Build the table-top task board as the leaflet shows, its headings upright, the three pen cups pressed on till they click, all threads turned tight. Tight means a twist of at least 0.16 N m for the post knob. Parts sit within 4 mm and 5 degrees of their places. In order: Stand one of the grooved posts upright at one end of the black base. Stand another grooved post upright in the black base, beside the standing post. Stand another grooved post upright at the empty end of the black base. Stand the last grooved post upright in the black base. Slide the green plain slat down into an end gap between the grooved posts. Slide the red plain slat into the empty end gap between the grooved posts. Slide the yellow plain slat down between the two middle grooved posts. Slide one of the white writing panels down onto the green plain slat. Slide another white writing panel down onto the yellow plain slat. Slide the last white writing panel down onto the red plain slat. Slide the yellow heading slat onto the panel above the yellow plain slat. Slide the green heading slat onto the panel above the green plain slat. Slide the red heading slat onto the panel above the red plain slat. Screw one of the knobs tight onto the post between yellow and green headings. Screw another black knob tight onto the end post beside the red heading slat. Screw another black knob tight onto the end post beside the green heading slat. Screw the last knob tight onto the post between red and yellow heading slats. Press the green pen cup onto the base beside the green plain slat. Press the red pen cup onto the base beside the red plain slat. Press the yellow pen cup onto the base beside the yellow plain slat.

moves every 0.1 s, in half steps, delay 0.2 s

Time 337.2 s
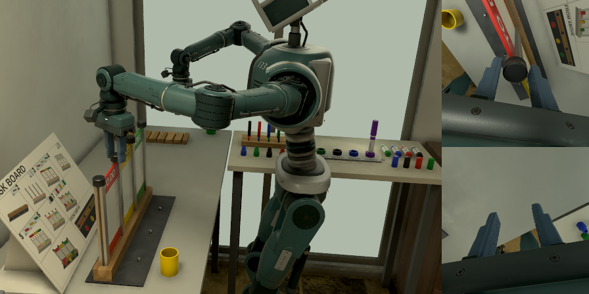C522 R466640685501600500541500591044e523566730 L435625531500600500418500557036e498573490

L500500500500384500500
L500500500502384500500
L500500500502402500489
L500500500500482500500
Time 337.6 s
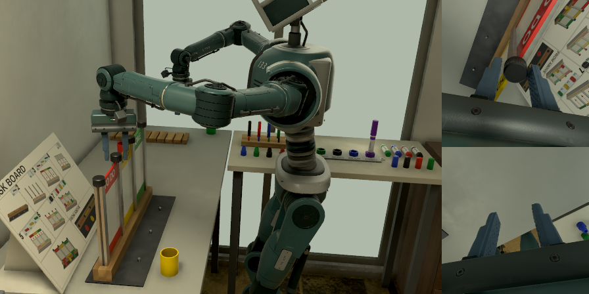C522 R466640685501600500541500591044e523566730 L435625531500600500404500472036e498572490

L500500500500570500500
L500500500500610500500
L500500500500616500500e500500500
L500500500500616500500
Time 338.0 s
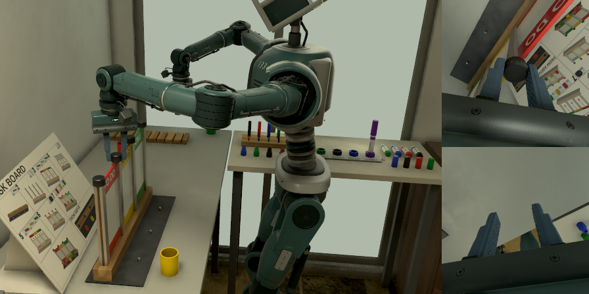C522 R466640685501600500541500591044e523566730 L435624531500600501402500479029e498573490

L500500500498616500500
L500500500498616500500
L500500500500618500500e500500500
L500500500500616500500
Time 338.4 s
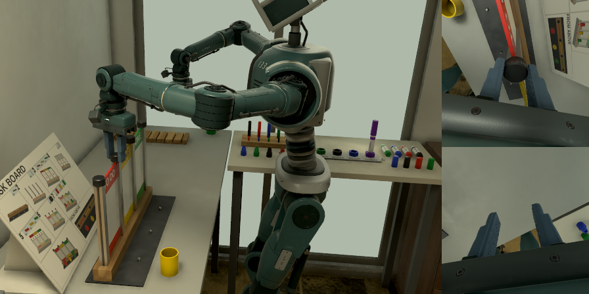C522 R466640685501600500541500591044e523566730 L435625531500600500422500562029e498574490

L500500500500616500500
L500500500500616500500
L500500500500616500500e500500500
L500500500500616500500
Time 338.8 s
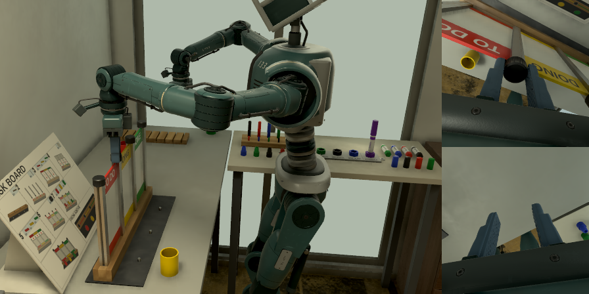C522 R466640685501600500541500591044e523566730 L435625531500600500499500600029e498574490

L500500500500616500500
L500500500500618500500
L500500500500616500500e502494500
L500500500500616500500
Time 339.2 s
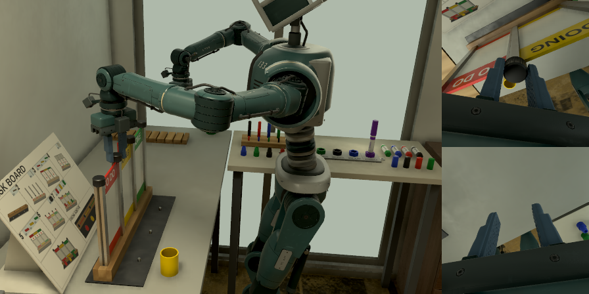C522 R466640685501600500541500591044e523566730 L435625531500600500577500564029e498575490

L500500500500616500500
L500500500500616500500
L500500500500616500500
L500500500500616500500
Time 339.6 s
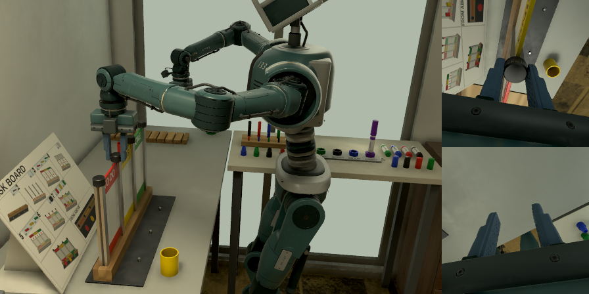C522 R466640685501600500541500591044e523566730 L435625531500600500598500481029e498575490

L500500500500618500500
L500500500500618500500e500496500
L500500500500616500500
L500500500500616500500
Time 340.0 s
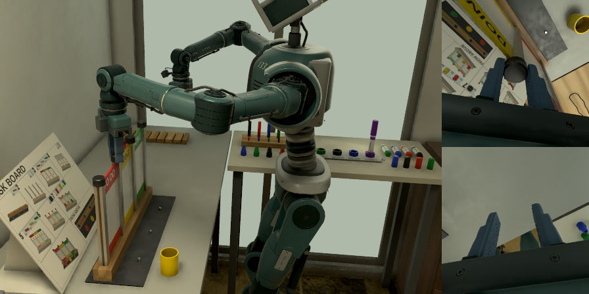C522 R466640685501600500541500591044e523566730 L435625531500600500547500412029e498576490

L500500500500608500500
L500500500500566500500
L500500500500524500500
hold
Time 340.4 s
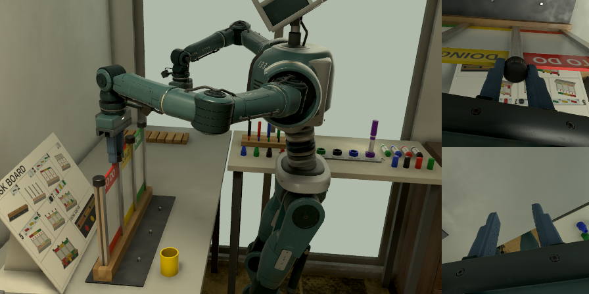C522 R466640685501600500541500591044e523566730 L435625531500600500469500405029e498576490

hold
L500500500500450500510
L500500500500402500507e502492500
L500500500500386500500
